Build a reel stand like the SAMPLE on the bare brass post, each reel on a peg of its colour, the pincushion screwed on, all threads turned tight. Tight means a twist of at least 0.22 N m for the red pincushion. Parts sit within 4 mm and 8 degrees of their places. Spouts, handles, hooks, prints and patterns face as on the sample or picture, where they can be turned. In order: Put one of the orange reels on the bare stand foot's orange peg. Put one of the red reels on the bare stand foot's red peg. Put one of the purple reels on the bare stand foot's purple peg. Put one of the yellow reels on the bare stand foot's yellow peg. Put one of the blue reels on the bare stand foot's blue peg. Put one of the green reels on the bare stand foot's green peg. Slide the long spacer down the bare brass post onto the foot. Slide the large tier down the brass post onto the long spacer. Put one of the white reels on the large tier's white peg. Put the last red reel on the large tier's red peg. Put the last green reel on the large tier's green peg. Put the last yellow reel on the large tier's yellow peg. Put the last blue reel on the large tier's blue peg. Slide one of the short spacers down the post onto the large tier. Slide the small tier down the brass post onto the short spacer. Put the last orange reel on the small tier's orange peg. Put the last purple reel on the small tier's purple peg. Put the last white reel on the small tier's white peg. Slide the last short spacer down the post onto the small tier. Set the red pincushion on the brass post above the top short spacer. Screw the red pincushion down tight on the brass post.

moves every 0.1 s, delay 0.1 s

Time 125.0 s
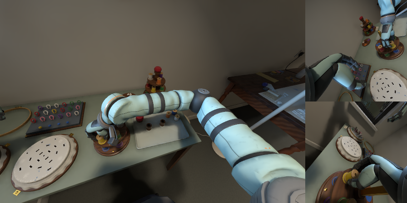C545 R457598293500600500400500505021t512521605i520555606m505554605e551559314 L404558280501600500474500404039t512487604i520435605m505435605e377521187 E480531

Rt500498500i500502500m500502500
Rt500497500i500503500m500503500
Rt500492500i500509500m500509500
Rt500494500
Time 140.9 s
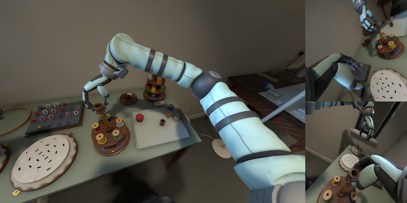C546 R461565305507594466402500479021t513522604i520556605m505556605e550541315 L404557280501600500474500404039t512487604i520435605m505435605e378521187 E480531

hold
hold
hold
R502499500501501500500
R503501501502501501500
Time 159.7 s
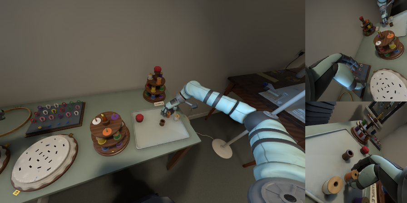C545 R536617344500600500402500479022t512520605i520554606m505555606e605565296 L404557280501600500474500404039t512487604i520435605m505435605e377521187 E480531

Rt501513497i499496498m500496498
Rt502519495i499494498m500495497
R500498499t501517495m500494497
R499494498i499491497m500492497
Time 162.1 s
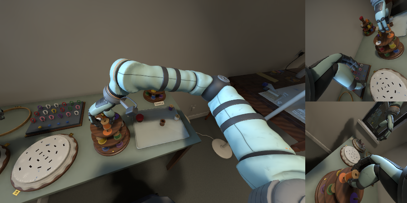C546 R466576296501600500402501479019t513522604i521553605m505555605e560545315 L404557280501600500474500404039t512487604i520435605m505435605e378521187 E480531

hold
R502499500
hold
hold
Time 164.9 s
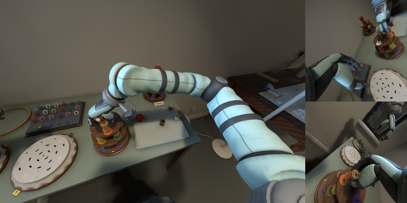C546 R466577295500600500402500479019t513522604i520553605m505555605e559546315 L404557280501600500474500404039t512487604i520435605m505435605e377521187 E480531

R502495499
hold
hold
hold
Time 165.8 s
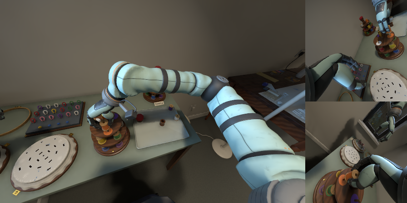C546 R466576295499600504402500479019t513522604i520553605m505555605e559545315 L404557280501600500474500404039t512487604i520435605m505435605e377521187 E480531

R501503499
R501504500
R501504500
R502505499
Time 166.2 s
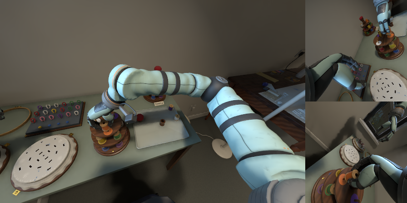C546 R465578296498600507402500478019t513522604i520553605m505555605e559546315 L404557280501600500474500404039t512487604i520435605m505435605e377521187 E480531

R501499500
hold
R501497500
hold
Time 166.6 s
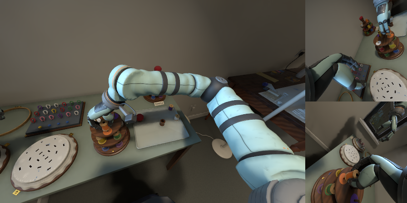C546 R465578296498600507402500478018t513523604i520553605m505555605e559546315 L404557280501600500474500404039t512487604i520435605m505435605e377521187 E480531

hold
Rt500516496
hold
R501497499
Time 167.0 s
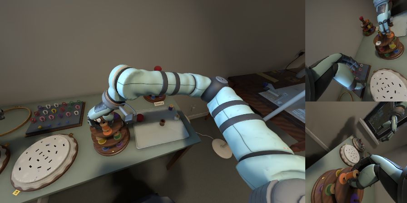C546 R465578296498600507402500478018t513523604i520553605m505555605e559546315 L404557280501600500474500404039t512487604i520435605m505435605e377521187 E480531

R502495499
R502494499
R501494499
hold
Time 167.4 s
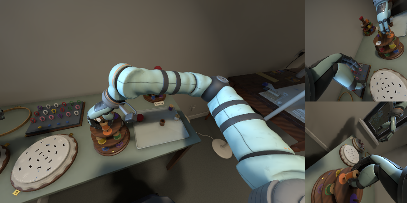C546 R466577296498600507402500478018t513523604i520553605m505555605e559545315 L404557280501600500474500404039t512487604i520435605m505435605e377521187 E480531

hold
hold
R501499499500500499500
R501501498500500498500
R501502497500500498500
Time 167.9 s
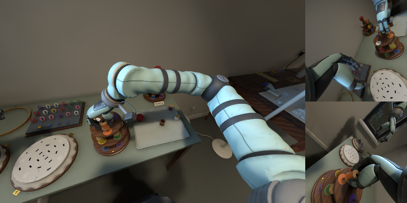C546 R465576296499600507402501479018t513523604i520553605m505555605e558544315 L404557280501600500474500404039t512487604i520435605m505435605e377521187 E480531

R502503498
R502504499
R501504499
R501504499
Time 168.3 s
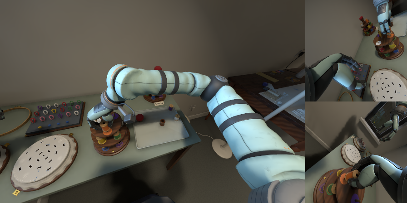C546 R466578295501600507402502479018t513523604i520553605m505555605e558545315 L404557280501600500474500404039t512487604i520435605m505435605e377521187 E480531

R501504500
R501504500
R502505499t501514496i499494499m500492497
R502505499t500506499i500498500m500497499
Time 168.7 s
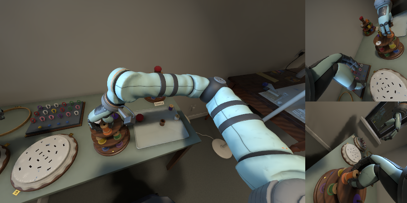C546 R465581295501600507402502479018t513523604i520553605m505555605e558547315 L404557280501600500474500404039t512487604i520435605m505435605e377521187 E480531

R501504500t500499500i500500499m500501500
R501502500t500499500i500501499m500501500
Rt500499500i500502500m500502500
Rt500498500i500503500m500502500
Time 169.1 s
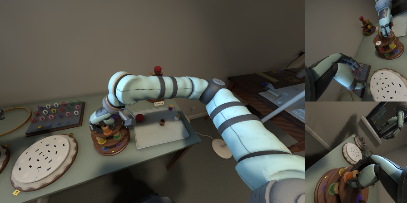C546 R466583295501600507402502479022t513521605i521554605m506557605e558548315 L404557280501600500474500404039t512487604i520435605m505435605e377521187 E480531

Rt500496500i500505500m500504500
Rt500492500i500510500m500508500
Rt500494500
hold
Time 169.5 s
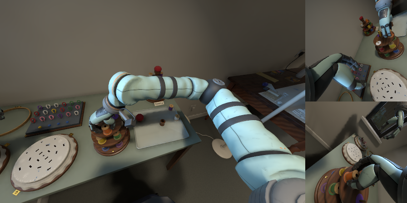C546 R466583295501600507402502479031t512517605i521560605m506562605e558548315 L404557280501600500474500404039t512487604i520435605m505435605e377521187 E480531

Ri499502500
hold
R501495499
R501489499499501500500
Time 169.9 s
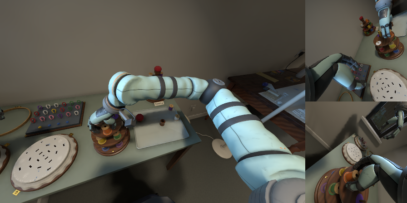C546 R466583295501600507402502479039t512513605i520565605m506566605e558548315 L404557280501600500474500404039t512487604i520435605m505435605e377521187 E480531

R503480501499502500500
R506472503500502500500
R513475509500503500500
R522484516500504501500
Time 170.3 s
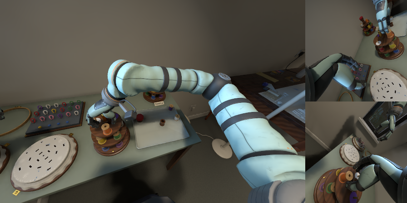C546 R468573297501600506402502482040t512513605i520565605m506566605e561541315 L404557280501600500474500404039t512487604i520435605m505435605e378521187 E480531

R532497524499504501500
R539507530499505500500
R541512531499506500500
R541515531499506500500
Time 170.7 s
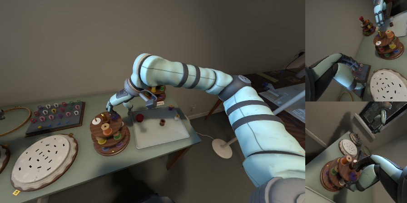C546 R481574308500600505401501489040t512513605i520565605m506566605e574542314 L404557280501600500474500404039t512487604i520435605m505435605e377521187 E480531

R541517531499506500500
R540517531499506500500
R539518531500507500500
R539519531500507500500
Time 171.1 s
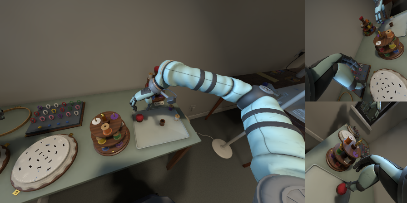C546 R501584324500600503400500499040t512513605i520565605m506566605e595547306 L404557280501600500474500404039t512487604i520435605m505435605e377521187 E480531

R539520530499506500500
R539520530499506499500
R538520531499506499500
R538520531500506500500
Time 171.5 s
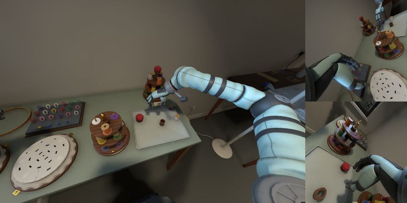C546 R516592336500600502400500508040t512513605i520565605m506566605e602549301 L404557280501600500474500404039t512487604i520435605m505435605e377521187 E480531

R538521531500506500500
R537521531500505500500
R535522530500503500500
R533521528500502500500
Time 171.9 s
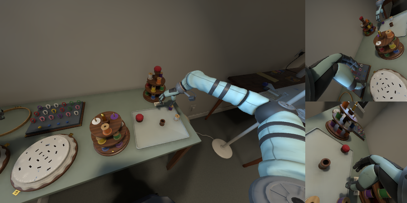C546 R534603352499600500401499516040t512513605i520565605m506566605e607555297 L404557280501600500474500404039t512487604i520435605m505435605e377521187 E480531

R525516521500502499500
R515510512
R506503505501501500500
R502500501
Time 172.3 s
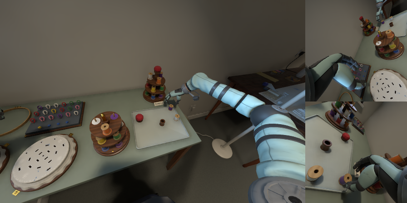C546 R542609359500600500402500517040t512513605i520565605m506566605e606558297 L404557280501600500474500404039t512487604i520435605m505435605e377521187 E480531

hold
hold
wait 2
R499498498
R498498498
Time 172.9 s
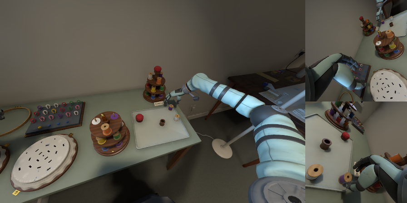C546 R542609359500600500402500518040t512513605i520565605m506566605e606558297 L404557280501600500474500404039t512487604i520435605m505435605e377521187 E480531

hold
R500498499
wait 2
R501505498
R501512498500500499500t500504500i500498500m500497500
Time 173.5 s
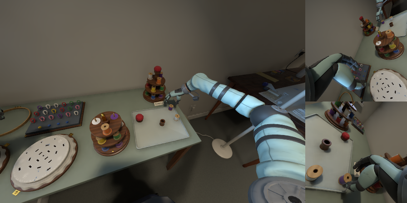C546 R542609359500600500402499518040t512513605i520565605m506566605e606558297 L404557280501600500474500404039t512487604i520435605m505435605e377521187 E480531

R500514498t500506500i500495500m500495500
R500512499m500495500
R501509499t500505500i500495500m500495500
R501506499t500505500i500496500m500495500
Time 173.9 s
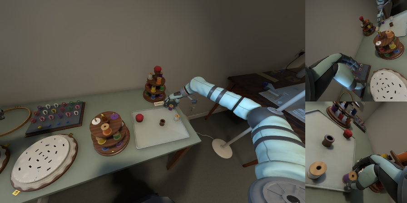C546 R542615359500600500402500518031t513518605i520561605m506562605e605561297 L404557280501600500474500404039t512487604i520435605m505435605e377521187 E480531

R500502499t500505500i500496500m500495500
Rt500505500i500496500m500495500
R500499499t500500499i500496500m500499500
Rt500504499i500499500m500498499
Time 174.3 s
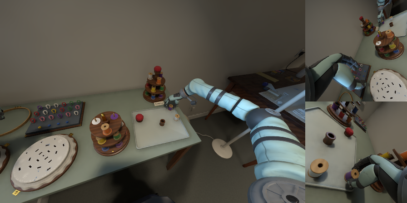C546 R542617359500600500402500518022t513522605i520557605m506557606e605562297 L404557280501600500474500404039t512487604i520435605m505435605e377521187 E480531

Rt501511497i500497499m500495498
Rt502517495i499495498m499493497
R500498498t502517495i499493498m499493497
R498495497i499492498m500492497
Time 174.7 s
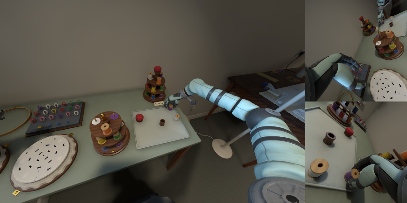C546 R542617359500600500402500518020t513523604i520557605m505556605e605562297 L404557280501600500474500404039t512487604i520435605m505435605e377521187 E480531

R493490495t501515496
R483484489
R473480483
R465477478
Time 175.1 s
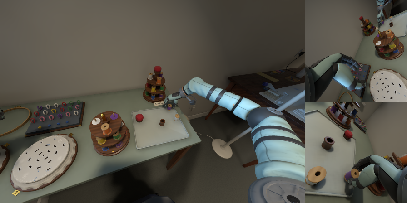C546 R538613356501600500402501518019t513524604i520556605m506555605e605560297 L404557280501600500474500404039t512487604i520435605m505435605e377521187 E480531

R460476475
R459475475
R459474475
R459473475
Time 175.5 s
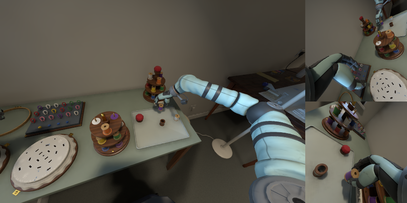C546 R521604346501600501402501518019t513524604i520556605m506555605e602556300 L404557280501600500474500404039t512487604i520435605m505435605e377521187 E480531

R460472475e479489514
R461471475e477487515
R461470475
R461469476
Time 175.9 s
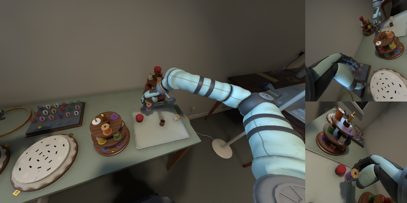C546 R501590334501600501402501518019t513524604i520556605m506555605e591549308 L404557280501600500474500404039t512487604i520435605m505435605e377521187 E480531

R462469476
R460474475
R458480474
R458486474
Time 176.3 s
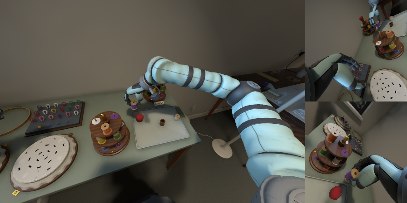C546 R483578323501600501402501518019t513524604i520556605m506555605e576544313 L404557280501600500474500404039t512487604i520435605m505435605e377521187 E480531

R460491475
R472496481
R485498489
R495499495
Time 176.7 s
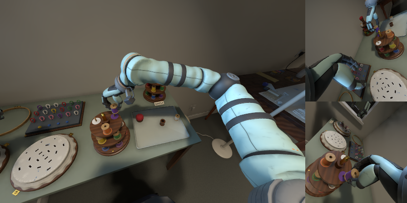C546 R469576315501600500402501518019t513524604i520556605m506555605e565542315 L404557280501600500474500404039t512487604i520435605m505435605e378521187 E480531

hold
hold
hold
hold
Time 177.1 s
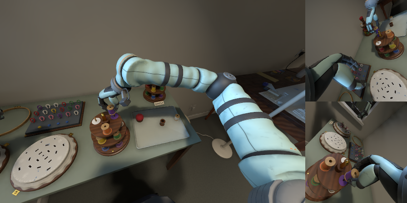C546 R467576313501600500402501518019t513524604i520556605m506555605e563542315 L404557280501600500474500404039t512487604i520435605m505435605e377521187 E480531

hold
R502499500
R503499500
hold
hold
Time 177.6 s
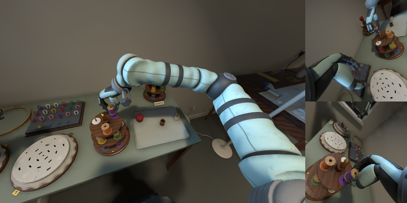C546 R467576314501600500402500518019t513524604i520556605m506555605e563542315 L404557280501600500474500404039t512487604i520435605m505435605e377521187 E480531

hold
R502499500
R503500500499500501500
R504501500
R503503500
R502504500
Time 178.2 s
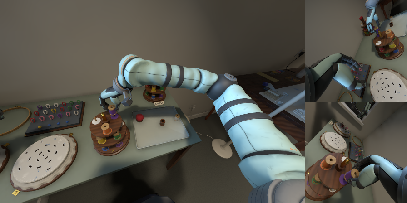C546 R468577314500600499402500518019t513524604i520556605m506555605e564543315 L404557280501600500474500404039t512487604i520435605m505435605e377521187 E480531

R501504499
R501504498
R502504498
R503503498
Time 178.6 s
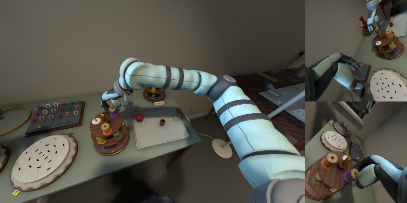C546 R468579314500600499402500518019t513524604i520556605m506555605e565545315 L404557280501600500474500404039t512487604i520435605m505435605e377521187 E480531

R503503498
R502504499t500509498i499495499m500496499
R501504500t500501500i500499500m500499500
R501503500t500499500i500501500m500501500
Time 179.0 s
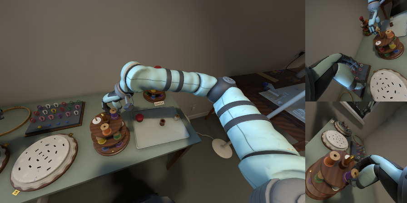C546 R469582313500600499402500518020t513523604i520557605m506556605e565546315 L404557280501600500474500404039t512487604i520435605m505435605e377521187 E480531

R501501500t500499500i500502500m500502500
Rt500499500i500502500m500502500
Rt500498500i500503500m500503500
Rt500492500i500508500m500507500
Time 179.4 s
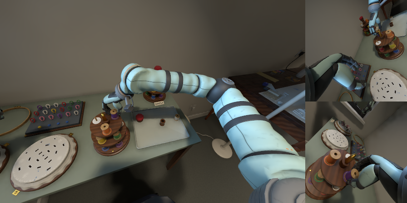C546 R469583314500600499402500518024t513521605i520559605m506558605e565547315 L404557280501600500474500404039t512487604i520435605m505435605e377521187 E480531

Ri500506500m500507500
hold
hold
hold
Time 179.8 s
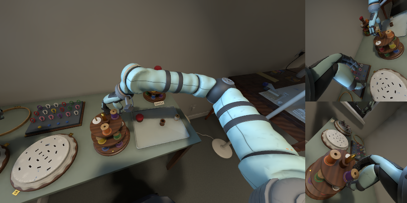C546 R469583314500600499402500518038t513514605i520565605m506565605e565547315 L404557280501600500474500404039t512487604i520435605m505435605e377521187 E480531

R501495499
R501490500500499500500
R504484505
R508482509500499500500
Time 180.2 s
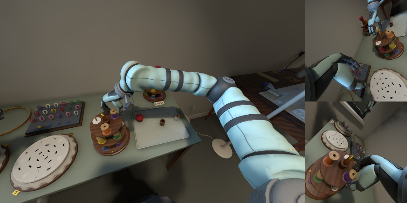C546 R469579315500600499401500517039t513514605i520565605m506565605e565544315 L404557280501600500474500404039t512487604i520435605m505435605e377521187 E480531

R519488514500498500500
R531496518500497500500
R541504518500496500500
R546510515500496500500
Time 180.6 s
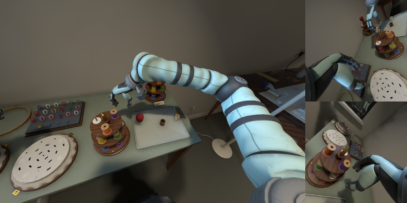C546 R481577322500600499401500513039t513514605i520565605m506565605e577544313 L404557280501600500474500404039t512487604i520435605m505435605e377521187 E480531

R547514513500496500500
R547515512500495500500
R547516511500495500500
R546517510500495499500
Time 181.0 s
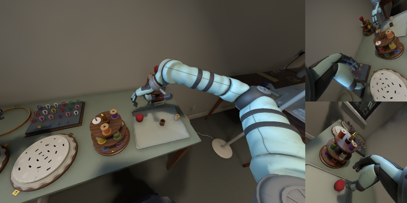C546 R499583327499600500400499506039t513514605i520565605m506565605e590547308 L404557280501600500474500404039t512487604i520435605m505435605e377521187 E480531

R546518510500495499500
R546519509500495500500
R545520509500495500500
R545521509500496499500
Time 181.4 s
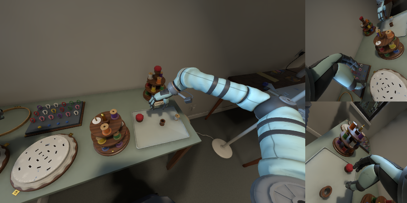C546 R522593333499600499400499498039t513514605i520565605m506565605e607550297 L404557280501600500474500404039t512487604i520435605m505435605e377521187 E480531

R545522509500496499500
R544522509500497499500
R541522508501498499500
R537521507501498500500
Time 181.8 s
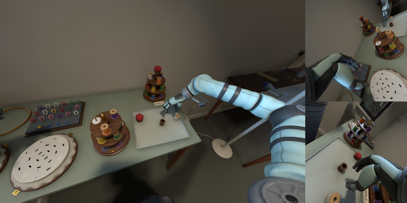C546 R541604337500600500400500493039t513514605i520565605m506565605e615551290 L404557280501600500474500404039t512487604i520435605m505435605e377521187 E480531

R526515505
R514508503500499499500
R505503501
R501500499
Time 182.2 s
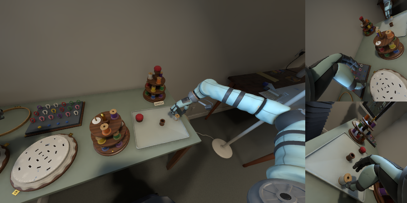C546 R548609339500600500400500492039t513514605i520565605m506565605e617552288 L404557280501600500474500404039t512487604i520435605m505435605e377521187 E480531

hold
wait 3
R499499499
hold
hold
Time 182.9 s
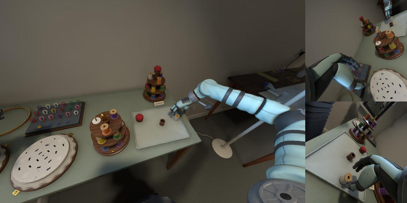C546 R548609339500600500400500492039t513514605i520565605m506565605e617552288 L404557280501600500474500404039t512487604i520435605m505435605e377521187 E480531

R500498499
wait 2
R500505499
R500511499t500504500i500497500m499497500
R501513499t500507500i500495500m499495500
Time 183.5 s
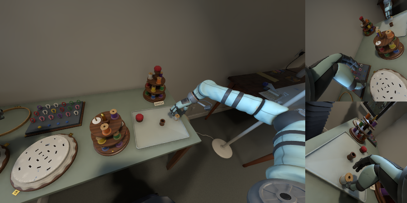C546 R548612339500600500400500492038t513514605i520565605m506565605e616554288 L404557280501600500474500404039t512487604i520435605m505435605e377521187 E480531

R501512499i500495500m500495500
R500509499t500505500i500495500m500495500
R500505499t500504500i500495500m500495500
R501502499t500504500i500495500m500495500
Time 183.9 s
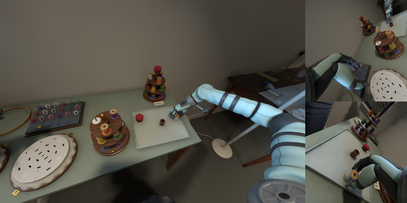C546 R548616339500600500400500492024t513521605i520558605m505558605e616556288 L404557280501600500474500404039t512487604i520435605m505435605e377521187 E480531

Rt500505500i500495500m500494500
Rt500503499i499498499m500498499
R500499499t501510497i499496499m500496498
Rt502516495i499494498m500494497
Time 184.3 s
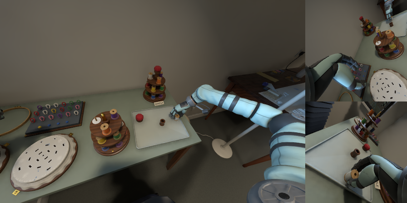C546 R548617339500600500400500492022t513521605i520556605m505556606e616557288 L404557280501600500474500404039t512487604i520435605m505435605e377521187 E480531

Rt501517495i499493498m500493497
R500498499i499491498m500492497
R498495498
R494490497500499500500
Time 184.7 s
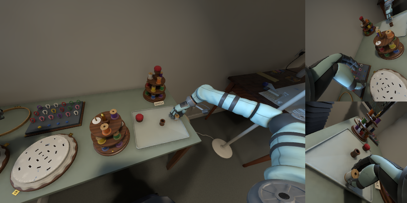C546 R548616338500600500400500492020t512523604i521556605m506556605e616556288 L404557280501600500474500404039t512487604i520435605m505435605e377521187 E480531

R485481495500498500500t502516495
R476474492500497500500
R467470489500496500500
R461469488500494501500e483494517
